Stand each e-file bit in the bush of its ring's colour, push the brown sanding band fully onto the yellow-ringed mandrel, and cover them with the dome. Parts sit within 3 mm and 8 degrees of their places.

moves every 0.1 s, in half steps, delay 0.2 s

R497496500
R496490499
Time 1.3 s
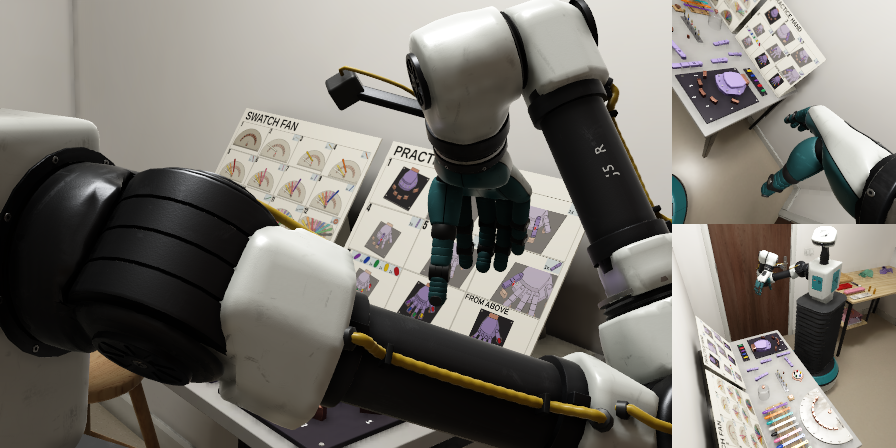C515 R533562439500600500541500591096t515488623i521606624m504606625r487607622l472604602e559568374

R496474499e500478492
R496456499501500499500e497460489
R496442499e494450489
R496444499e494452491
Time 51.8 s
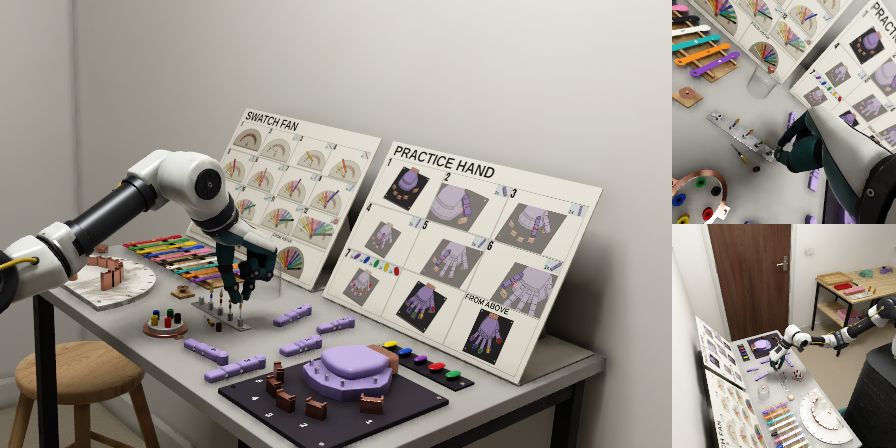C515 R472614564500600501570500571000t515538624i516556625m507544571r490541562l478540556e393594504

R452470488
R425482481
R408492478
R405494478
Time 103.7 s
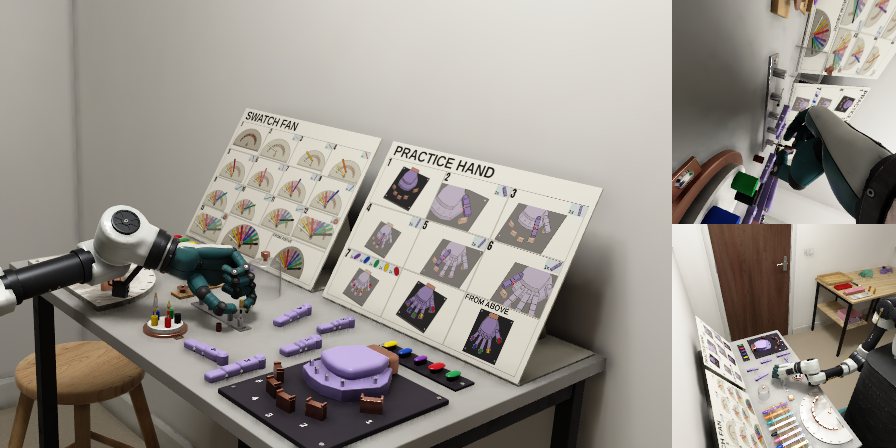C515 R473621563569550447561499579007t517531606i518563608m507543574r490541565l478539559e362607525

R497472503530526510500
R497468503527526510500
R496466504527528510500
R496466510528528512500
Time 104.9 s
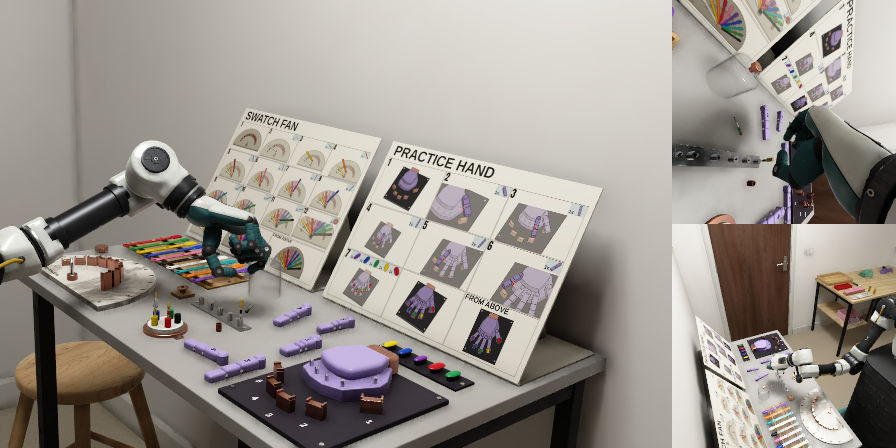C515 R472610570527588462594484530007t517531606i518563608m507543574r490540566l479539560e374600541

R503498520528526512500
R503498517528526512500
R503500517528526512500
R503500514527526510500
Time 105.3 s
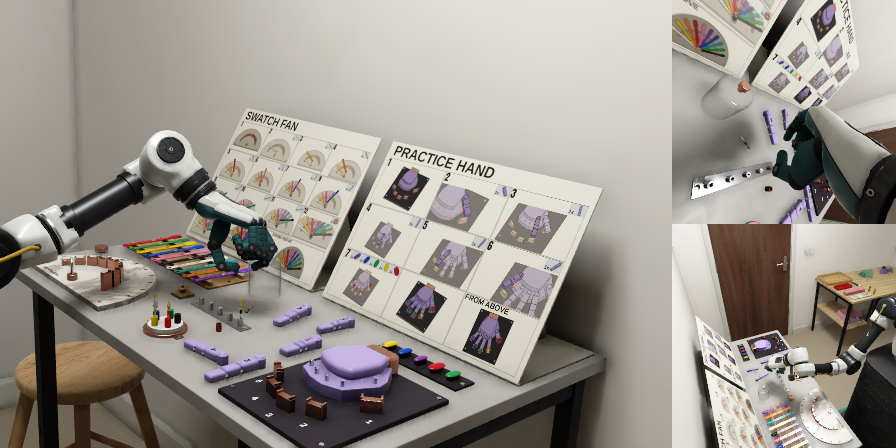C515 R473610575514596475599488510007t517531606i518563608m507543574r490540566l479539560e379596545

R501502510527526510500
R499504504528526512500
R499504501523522509500
R499502499513512504500
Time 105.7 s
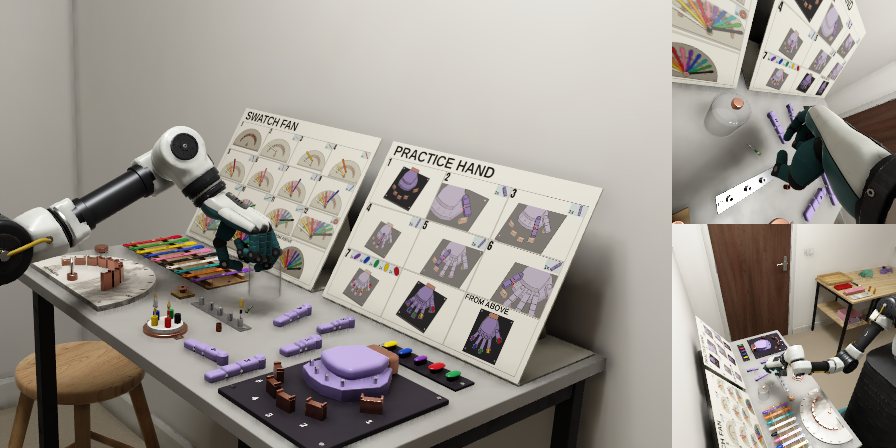C515 R473612578504600492599495490007t517531606i518563608m507543574r490540566l479539560e383594546

R497502500
hold
hold
hold
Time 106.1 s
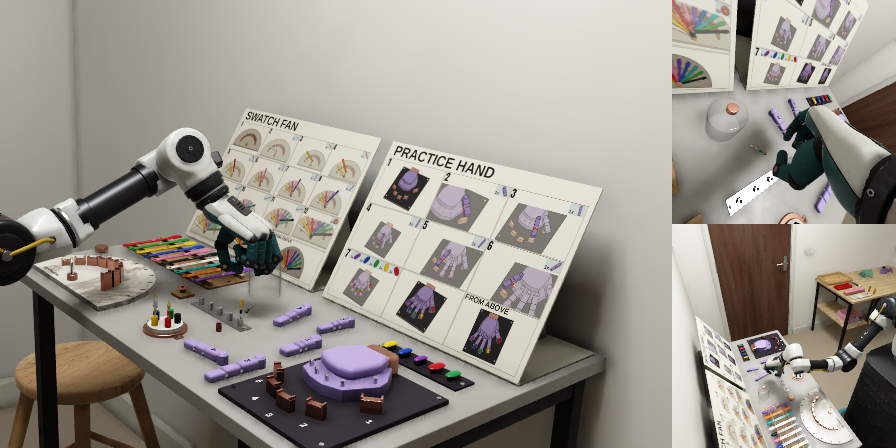C515 R473613579500600500598500482007t517531606i518563608m507543574r490540566l479539560e384594544

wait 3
R499510504
R499526507
R499544507
R499552507
R497552506
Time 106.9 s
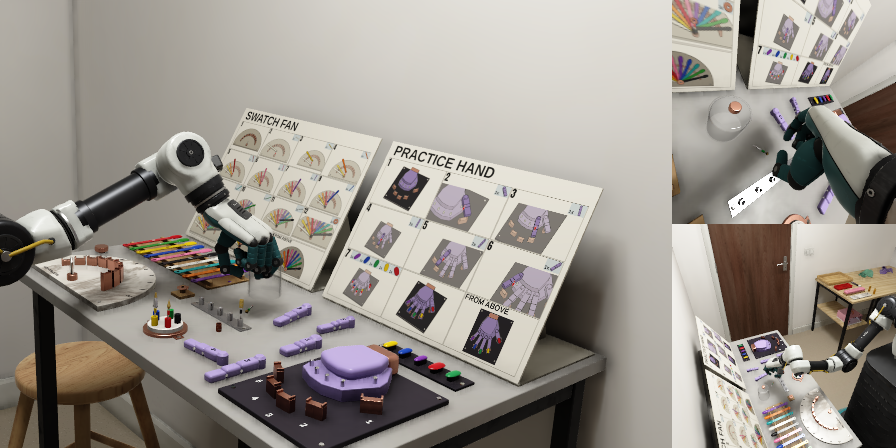C515 R473615579500600500598500483007t517531606i518563608m507543574r490540566l479539560e384594545

R499542504
R499532501
R499522499
R497510500
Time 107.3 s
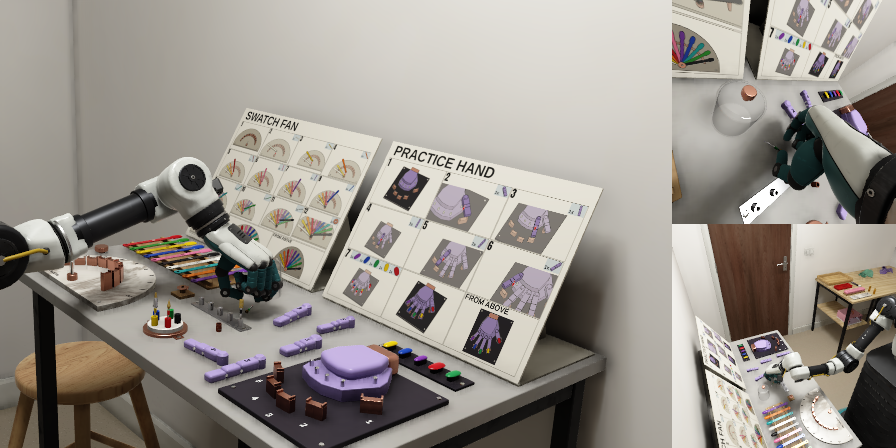C515 R473626580500600500598500483007t517531606i518563608m507543574r490540566l479539560e382595544

hold
R497496500
hold
hold
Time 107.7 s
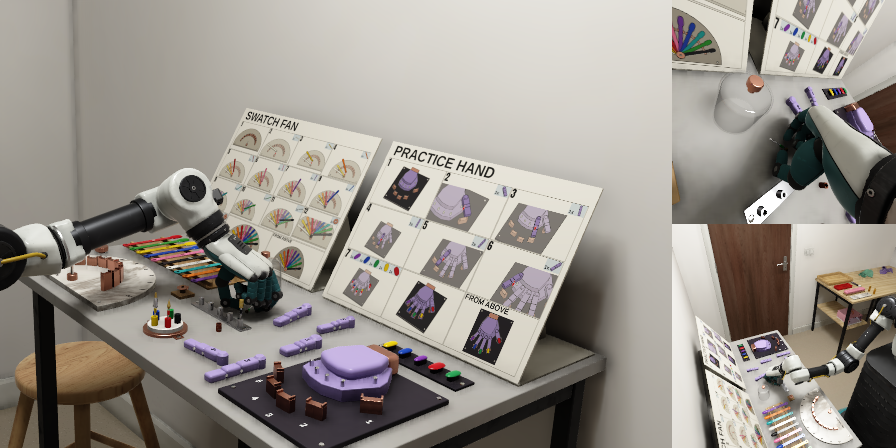C515 R473629581500600500598500483007t517531606i518563608m507543574r490540566l479539560e381596543

hold
R497498500
R497500500
hold
R497500500
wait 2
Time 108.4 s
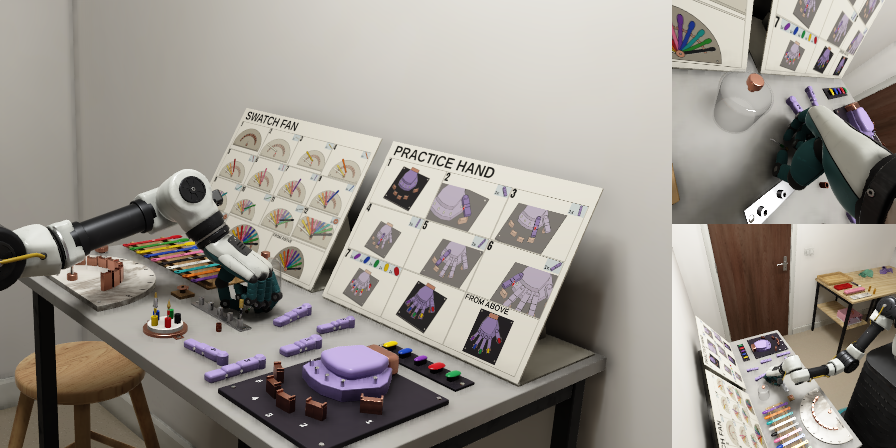C515 R473630580500600500598500483007t517531606i518563608m507543574r490540566l479539560e381596543

hold
R499500501
hold
R497498500
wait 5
Rt500505500i500496500
hold
Ri500495500
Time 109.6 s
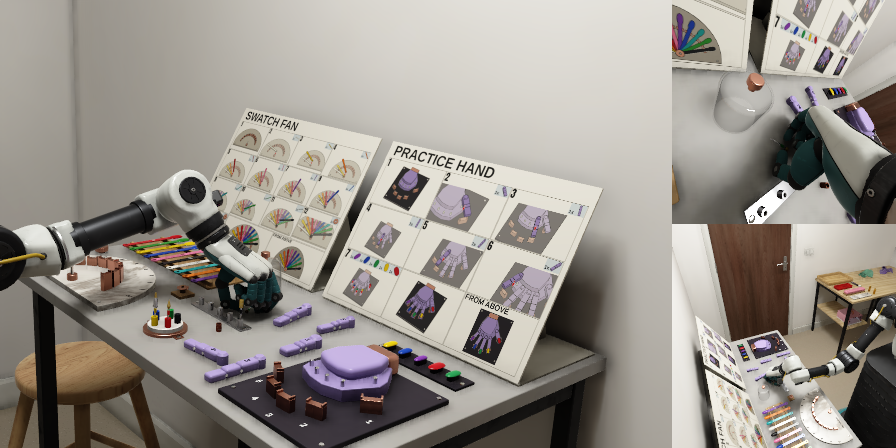C515 R473630580500600500598499483007t517531606i518563607m507543574r490540566l479539560e381596543

Ri500496500
Rt500501500i500496500
Rt500496500i500496500
Ri500496501
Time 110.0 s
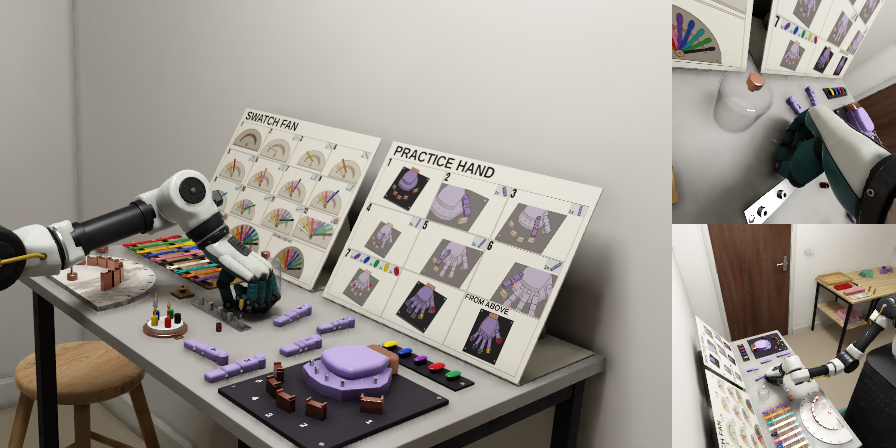C515 R473630580500600500598500483000t517536606i518558607m507543574r490540566l479539560e381596543

Ri500496501
Ri500496500
Rt500503499i500499499m500501499l500500499
Rt501506498i501498498m500500497r500500497l500500497
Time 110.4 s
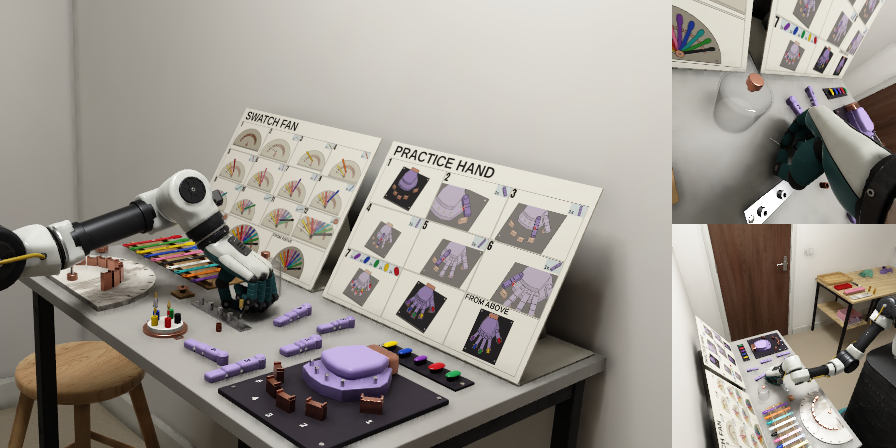C515 R473630580501600500598499483001t517532606i519553608m507543574r490540566l479539560e381596543

Rm500500497
Rm500500497r500500497
Rt500502500i500498500m500500497r500500497l501501498
R499498501m500500497r500500497l501501498
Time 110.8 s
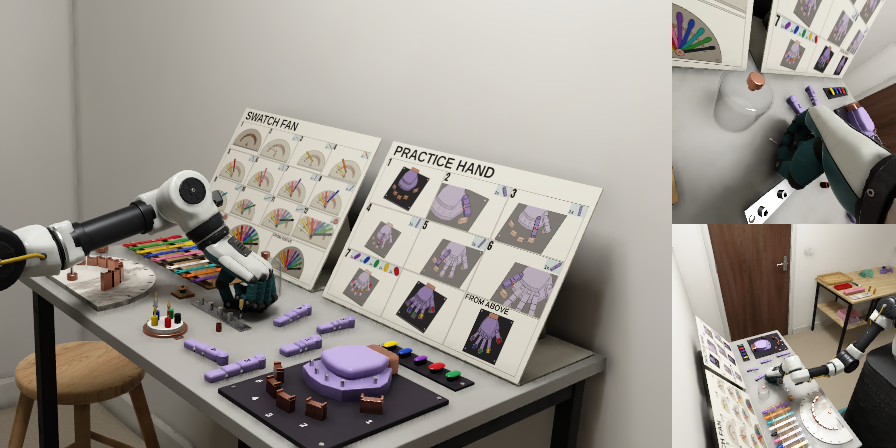C515 R473630580500600500598500483000t518537605i520552606m507543572r490540563l479539557e381596543

Rm500500497r500500497l500501498
Rt500503499i500497499m500500497r500501497l500500498
Rm500500497l500500498
Rl500501498
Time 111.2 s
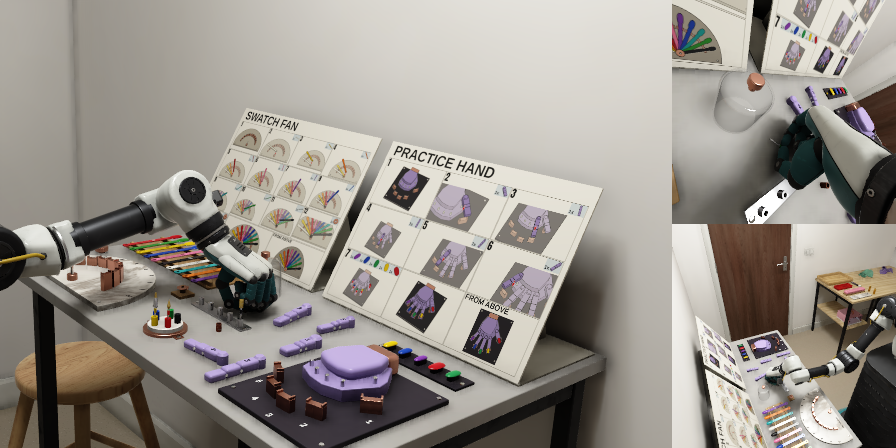C515 R473630580500600500598500483000t518537605i519551607m507543568r491540560l479541555e381596543

Rm500501498r499501499
hold
R497498500
hold
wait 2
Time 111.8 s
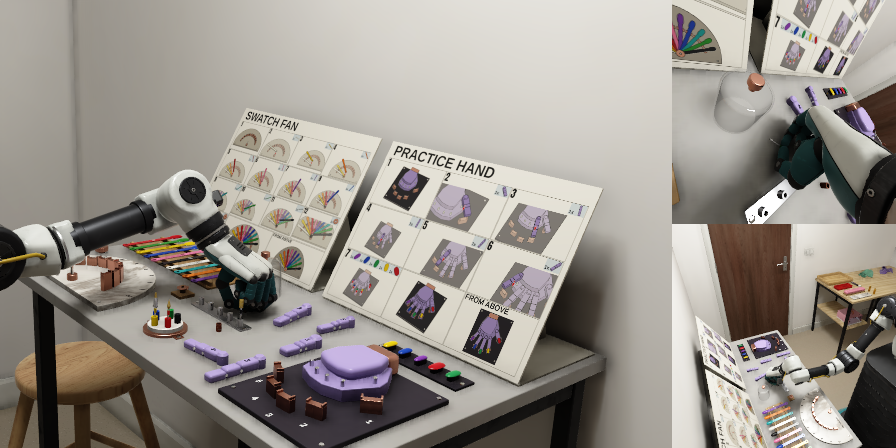C515 R473630580500600500598500483000t518537605i519551607m507544565r490541558l478542552e381596543

hold
hold
hold
R497490500r500501500
R497482500t500502500
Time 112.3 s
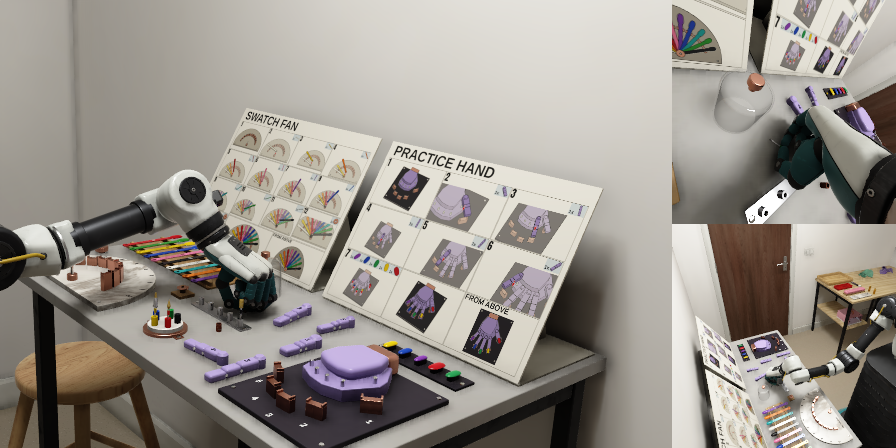C515 R473630580500600500598500483000t518537605i519551607m507544565r490541558l478542552e381596543

R497476500i500498499m500500501l500499501
R497474500r500500501
R497470500m500500502
R500462500l501500501
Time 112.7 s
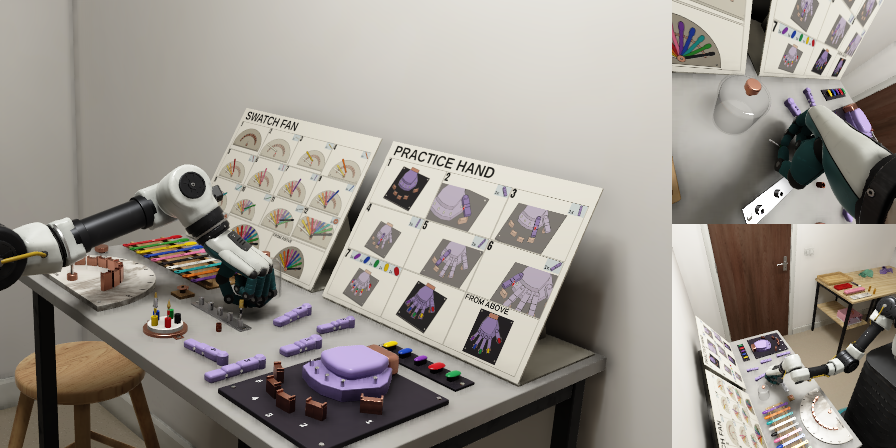C515 R473627580500600500598500483000t517537606i519551607m507544565r490542558l478541553e381596543

R500454500r500500501
R500450500t500501499m500500501
R497454500
R497462500
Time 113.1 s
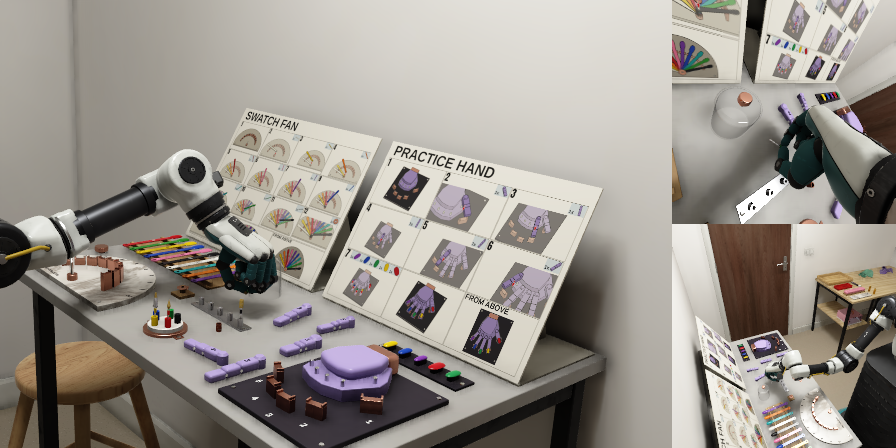C515 R473620580500600500598500483000t517537606i519551607m507544566r490542559l479541554e383595544

R497476500t500502500
Rr500499501
hold
hold
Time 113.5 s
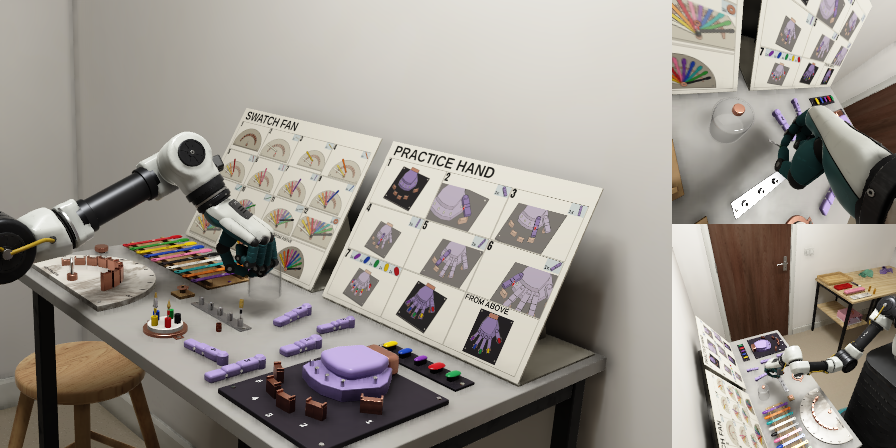C515 R473615580500600500598500483000t517537606i519551607m507544567r490542560l479541554e384593545

hold
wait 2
R497496500490490496500
R496494499480478491500
R493496496475472488500
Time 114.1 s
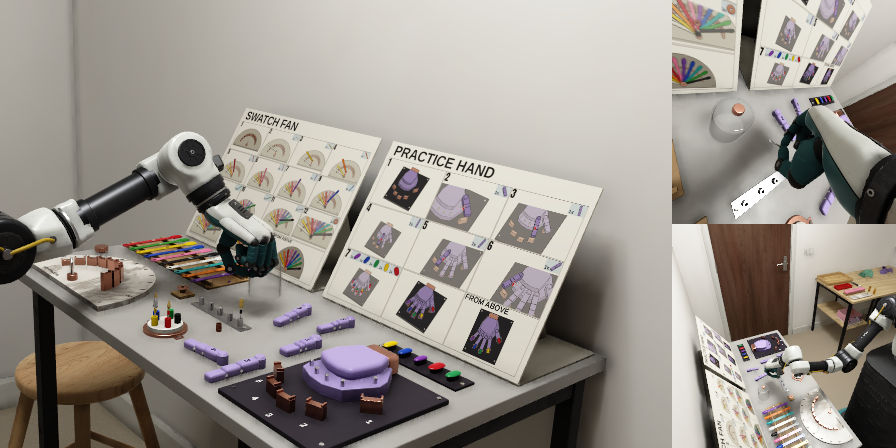C515 R474615580501600499599499483000t517537606i519551607m507544567r490541560l479541554e384593545

R493494493475472486500
R493496490475472486500
R494496489475472486500
R494496486473472487500
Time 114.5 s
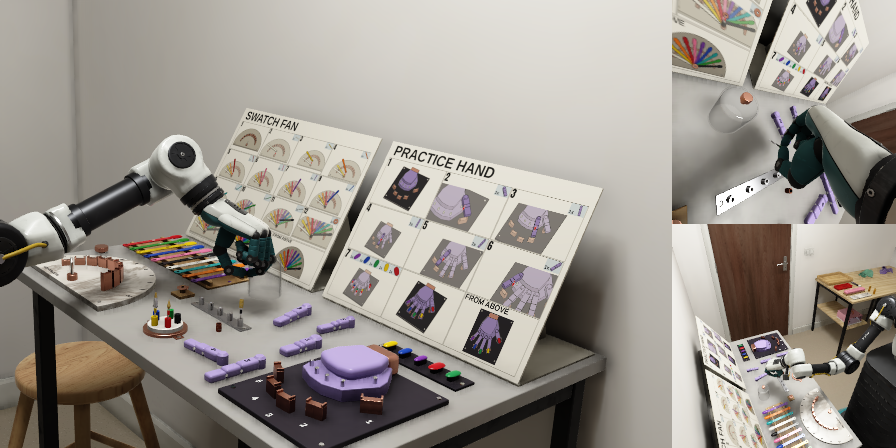C515 R473614579510598484600490501000t517537606i519551607m507544567r490541560l479541554e381595546

R494496486473474487500
R493496484475472488500
R492496483476472487500
R492496483475472486500
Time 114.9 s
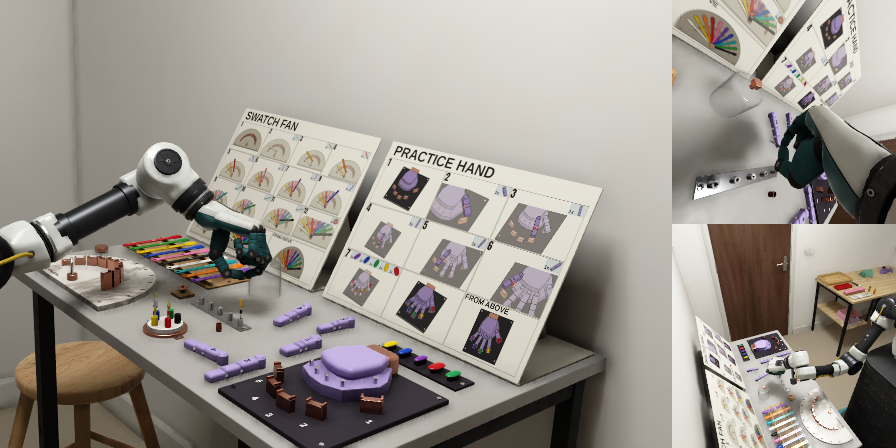C515 R473614575522593470596484522000t517537606i519551607m507544567r490541560l479541554e377598544

R493496484475474486500
R493498484473472487500
R493500484475472488500
R493502484475472488500
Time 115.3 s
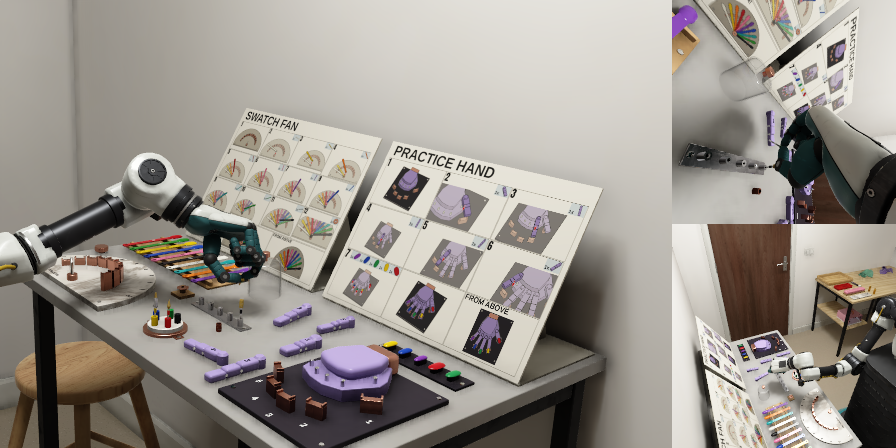C515 R473613572537584460589482543000t517537606i519551607m507544567r490541560l479541554e372601540

R494502486476474487500
R494506489475474486500
R494508491475472486500
R493510496473472487500
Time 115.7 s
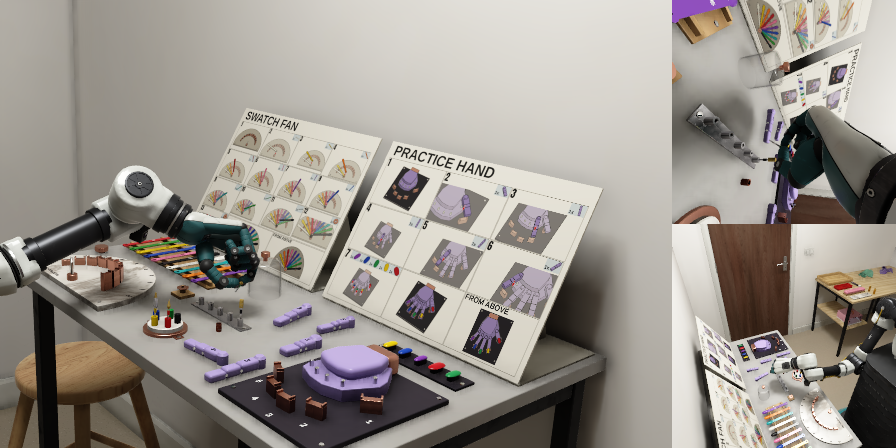C515 R472614569551573455578484561000t517537606i519551607m507544567r490541560l479541554e367604535

R494510497475472488500
R494510500476472487500
R494508500475472486500
R493508499475472486500
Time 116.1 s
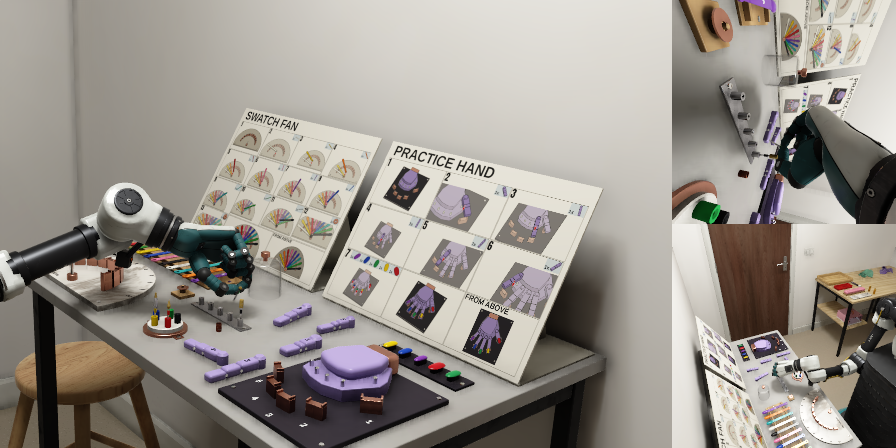C515 R472616568565560454563490577000t517537606i519551607m507544567r490541560l479541554e363606530

R496506499476474487500
R496504499485484493500
R497500500
R497500500
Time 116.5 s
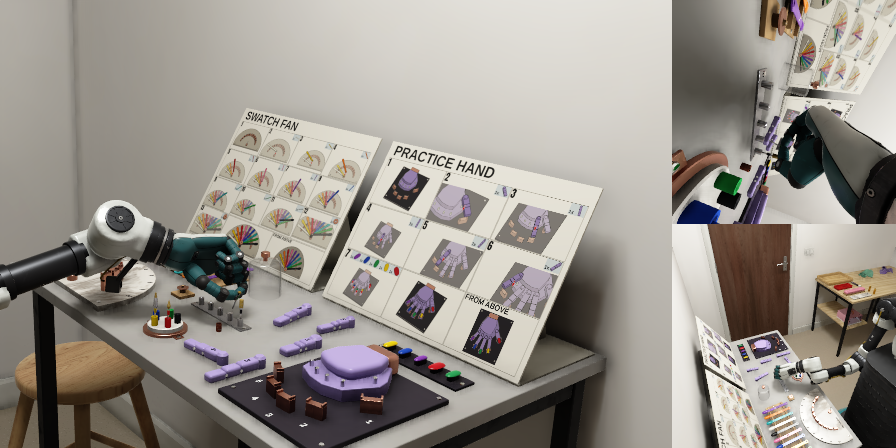C515 R472617568578546458548499588000t517537606i519551607m507544567r490541560l479541554e360607525

R499500501500500500500
hold
hold
hold
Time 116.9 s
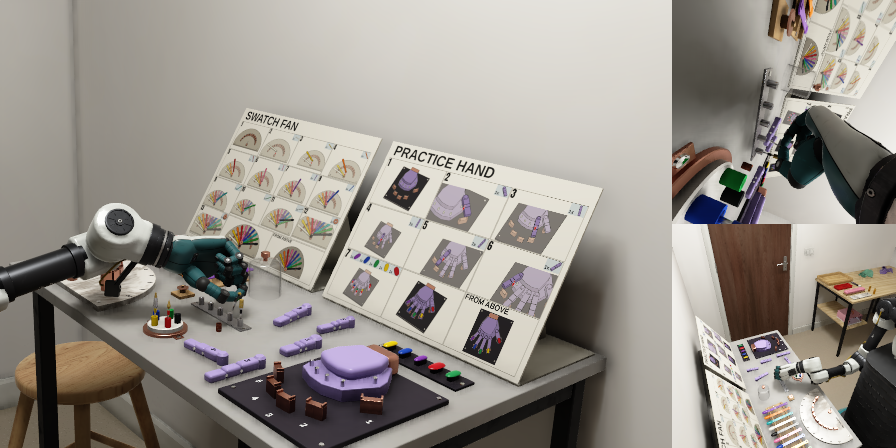C515 R472618568579546458547500588000t517537606i519551607m507544567r490541560l479541554e359608524

R497496500
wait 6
R497500500
R496502499
R496504499
R497502500
hold
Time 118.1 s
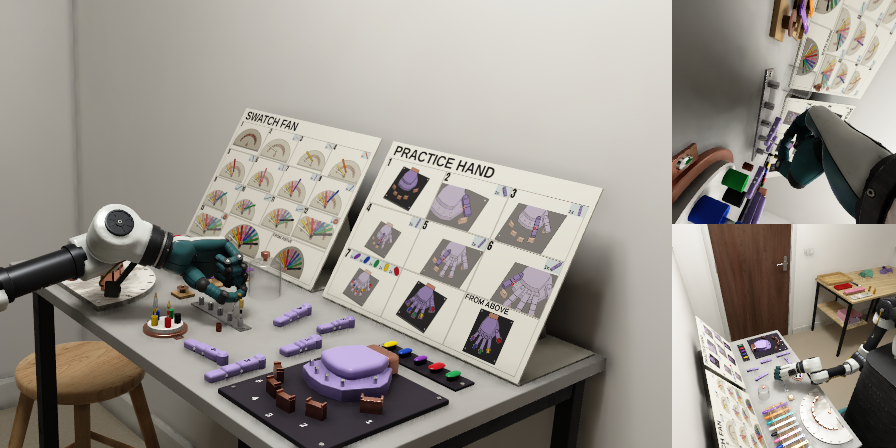C515 R472618568579546458547500588000t517537606i519551607m507544567r490541560l479541554e359608524

R499500499
hold
hold
hold
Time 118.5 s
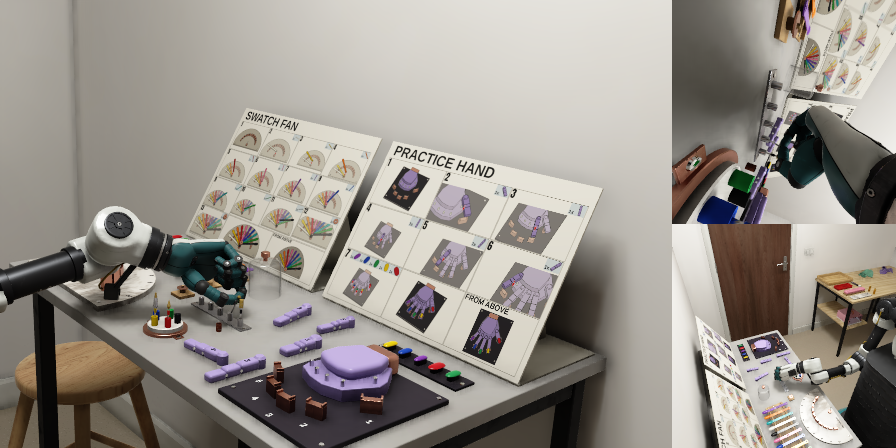C515 R472619568579546458547500588000t517537606i519551607m507544567r490541560l479541554e359608524

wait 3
R497498503
hold
R497498503
R494496503
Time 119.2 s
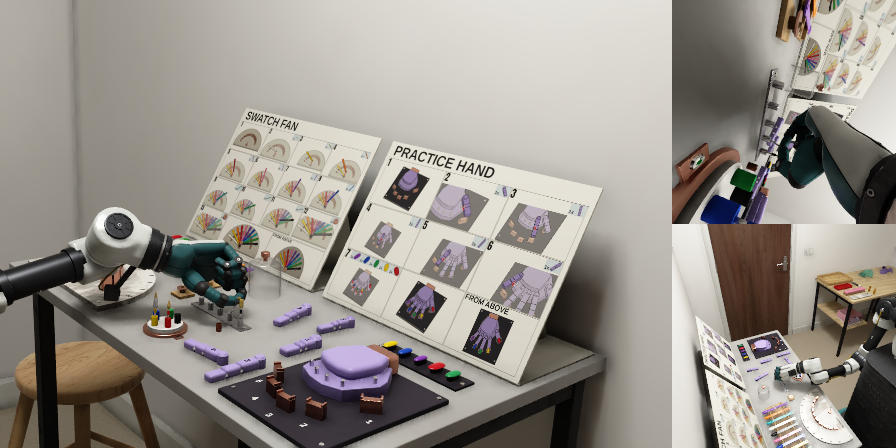C515 R472620568579546458547500588000t517537606i519551607m507544567r490541560l479541554e359608523

R491496503
R491494503
R491496503
R493496504
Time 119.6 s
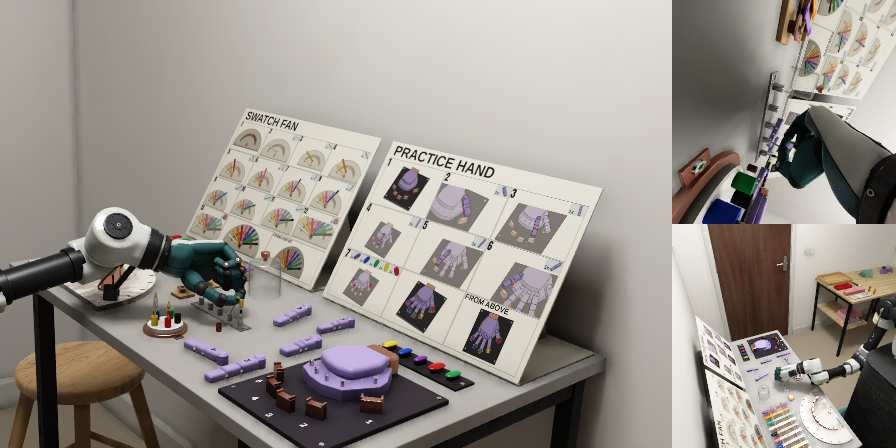C515 R471620568579546458547500588000t517537606i519551607m507544567r490541560l479541554e358608524

R491498503
R491496503
hold
R494498503
